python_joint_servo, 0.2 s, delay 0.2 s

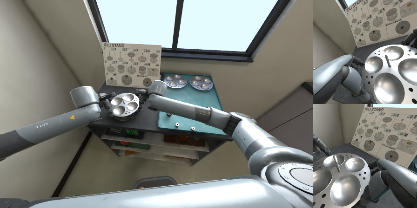R joints 44 35 -58 108 36 -59 77, 558 69 49, -14 45 -88, 98 16 -8, 58, tips 14 -4 124, 28 97 126, 6 44 69, -13 41 61. L joints 29 77 -47 134 35 -74 91, 518 225 75, 0 -13 -99, -94 -35 4, 68, tips 15 10 122, 29 -104 124, 6 -44 69, -13 -41 62. Torso joints 656. Base. Head -5 50. Camera 127 -7 546, 64 -6 -77, -9 -100 0
right.servo_j([0.775, 0.617, -1.019, 1.879, 0.630, -1.038, 1.335])
right.gripper.move(0.058)
right.move_thumb(0.014, -0.004, 0.124)
right.move_index(0.028, 0.097, 0.126)
right.move_middle(0.006, 0.044, 0.069)
right.move_ring(-0.013, 0.041, 0.061)
left.servo_j([0.509, 1.336, -0.815, 2.331, 0.619, -1.297, 1.584])
left.gripper.move(0.068)
left.move_thumb(0.015, 0.010, 0.122)
left.move_index(0.029, -0.104, 0.124)
left.move_middle(0.006, -0.044, 0.069)
left.move_ring(-0.013, -0.041, 0.062)
torso.move(0.656)
base.move(0.000, 0.000, 0.000)
head.move(-0.091, 0.872)

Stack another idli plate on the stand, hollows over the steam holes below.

right.servo_j([0.761, 0.622, -1.020, 1.873, 0.625, -1.020, 1.330])
right.gripper.move(0.068)
right.move_thumb(0.018, -0.012, 0.122)
right.move_index(0.029, 0.105, 0.124)
right.move_middle(0.006, 0.044, 0.075)
right.move_ring(-0.013, 0.040, 0.066)
left.servo_j([0.499, 1.339, -0.819, 2.327, 0.610, -1.285, 1.571])
left.gripper.move(0.069)
left.move_thumb(0.015, 0.012, 0.122)
left.move_index(0.029, -0.105, 0.124)
